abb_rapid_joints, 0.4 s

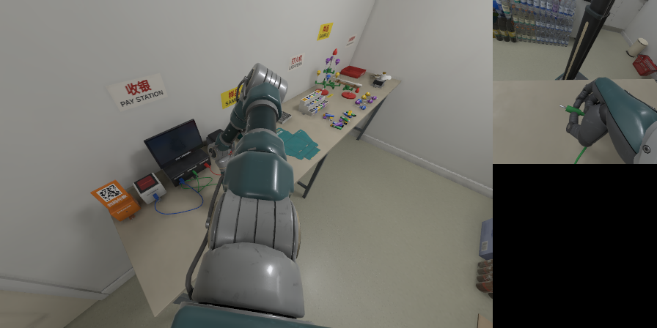R joints 2 99 -62 91 -52 63 48, 134 -503 894, -24 -16 -96, -32 94 -8, 1, tips 18 35 106, 19 56 108, 7 44 64, -10 43 57, -22 41 51. Torso joints 824. Base. Head -83 48. Camera 60 -86 1544, 8 -67 -74, -99 -12 0
MoveAbsJ [2.1,98.8,-62.2,91.1,-52.2,62.9,48.1], vmax, fine, tool0;
g_MoveTo 0.7;
Set_thumb [17.8,34.6,106.1];
Set_index [18.6,56.2,107.7];
Set_middle [6.6,44.4,63.8];
Set_ring [-10.3,42.7,56.5];
Set_little [-21.9,41.4,51.5];
Set_torso [824.3];
Set_base [0.0,0.0,0.0];
Set_head [-83.2,47.5];

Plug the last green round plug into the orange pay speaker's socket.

MoveAbsJ [9.7,95.5,-55.0,106.2,-76.8,67.1,57.7], vmax, fine, tool0;
g_MoveTo 0.0;
Set_thumb [18.9,44.0,102.0];
Set_index [20.1,47.2,102.7];
Set_middle [6.6,45.4,62.8];
Set_ring [-10.6,43.0,55.7];
Set_little [-21.4,41.5,52.1];
Set_torso [819.8];
Set_base [0.0,-0.1,0.0];
